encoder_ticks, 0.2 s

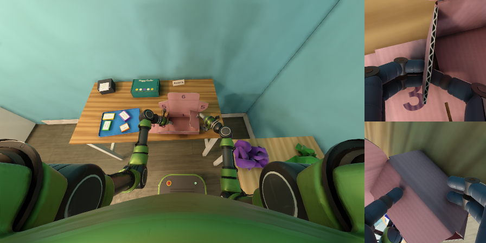R joints 6 -13 106 71 -46 107, 527 -130 76, 48 39 -78, -63 -47 -62, 62, tips 0 -41 140, 12 38 139, -12 38 139. L joints 0 5 87 47 -84 58, 568 119 8, 45 -16 -88, -34 -94 0, 0, tips 0 7 128, 12 -8 129, -12 -8 129. Torso joints 640. Base. Head 0 61. Camera 96 -1 848, 49 0 -87, 0 -100 0
2113,1901,3251,2852,1528,3264,62,0,-41,140,12,38,139,-12,38,139,2051,2101,3039,2585,1092,2704,0,0,7,128,12,-8,129,-12,-8,129,640,0,0,2048,2048,2739

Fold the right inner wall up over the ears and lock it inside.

2094,1950,3237,2776,1416,3259,63,0,-42,140,12,38,139,-12,38,139,2050,2104,3025,2589,1096,2700,0,0,-1,123,12,-1,126,-12,-1,126,639,0,0,2048,2046,2739
